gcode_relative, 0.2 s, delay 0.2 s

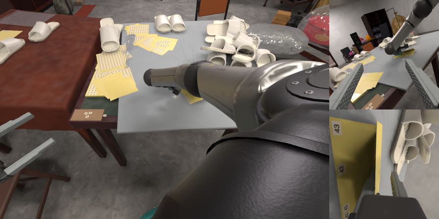R 388 -517 31, -30 -85 -43, -15 -40 91, 25. L 412 57 205, 14 -99 0, -95 -13 -29, 80. Camera 67 -49 531, 47 -40 -79, -66 -76 0

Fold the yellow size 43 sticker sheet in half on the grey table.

T1 G91 G1 X2.9 Y9.0 Z-0.3
